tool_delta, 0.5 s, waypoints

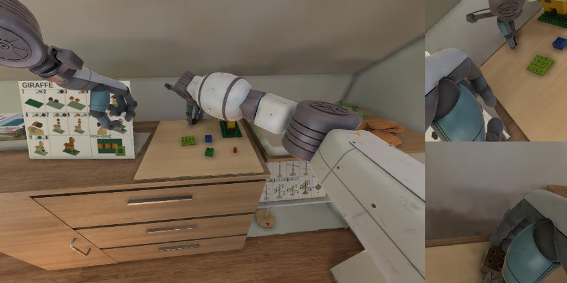R -104 364 703, -19 98 10, 47 0 88, 45, tips 21 25 153, 30 90 154, 6 90 154. L -271 212 378, 0 100 -1, -20 -1 -98, 9, tips 24 -37 133, 26 -79 136, 9 -54 93. Base. Camera 1248, 0 59 80, 100 0 0

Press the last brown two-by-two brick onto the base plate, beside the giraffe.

R500499499500500500490t501506500i500495500m500496500 L500500500t500500500i500500500m500500499 B500500500
